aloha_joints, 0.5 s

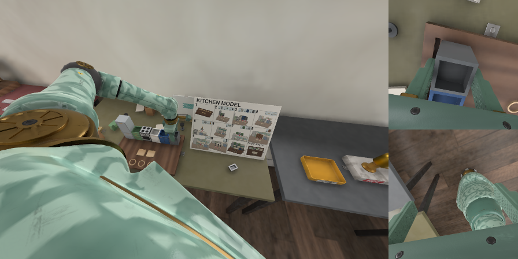R joints 113 92 -111 125 -126 110 -114, 309 -425 303, 0 0 -100, -93 -36 0, 110. L joints 76 71 -112 101 92 -64 -7, 356 414 87, 0 0 -100, -87 -50 0, 50. Torso joints 475. Base. Head 39 50. Camera 88 49 668, 49 40 -77, 63 -77 0
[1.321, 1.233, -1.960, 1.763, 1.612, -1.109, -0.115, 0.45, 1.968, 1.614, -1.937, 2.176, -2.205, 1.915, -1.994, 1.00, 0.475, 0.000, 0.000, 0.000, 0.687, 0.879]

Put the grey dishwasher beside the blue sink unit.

[1.315, 1.231, -1.961, 1.763, 1.600, -1.102, -0.109, 0.59, 1.968, 1.614, -1.937, 2.176, -2.205, 1.915, -1.994, 1.00, 0.475, 0.000, 0.000, 0.000, 0.687, 0.878]
